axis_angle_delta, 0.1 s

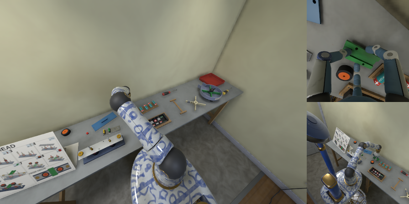R 635 35 30, 0 7 -100, 3 -100 -7, 44, tips 0 -26 144, 29 13 146, -29 14 146. Base. Camera 10 113 803, 59 -32 -74, -48 -88 0

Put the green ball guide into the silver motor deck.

position: 0.0 0.0 4.0; rotation: 0.05 -0.26 0.96 0.3; gripper: 3.0; thumb: 0.0 0.1 0.1; index: -1.0 -0.2 -0.3; middle: 0.9 -0.2 -0.3
